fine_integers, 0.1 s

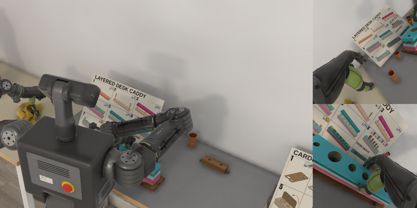R 389 -31 99, 5 -2 -100, 98 -19 6, 51, tips 15 13 124, 24 80 125, 6 80 125, -10 43 56, -22 42 51. L 442 403 182, 26 -24 -94, -77 54 -35, 70, tips 15 -5 124, 24 -89 125, 6 -90 125, -10 -40 66, -21 -39 59. Base. Camera -853 -616 1300, 78 28 -57, 36 -93 4
38900,-3108,9877,23871,19591,399,5111,1474,1342,12432,2375,7954,12528,583,7953,12525,-1044,4260,5590,-2165,4164,5087,44193,40324,18240,-13573,26474,-5092,6961,1504,-458,12437,2385,-8881,12531,581,-8955,12529,-973,-4009,6633,-2120,-3949,5925,0,0,0

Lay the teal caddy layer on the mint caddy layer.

38943,-3094,9479,23861,19608,399,3670,1621,4334,11739,2276,6588,12343,544,6417,12124,-1067,4287,5551,-2097,4120,5125,44251,40308,18223,-13581,26460,-5091,7013,1514,-393,12438,2370,-8844,12533,582,-8972,12530,-980,-4085,6602,-2093,-3952,5927,-24,-12,1
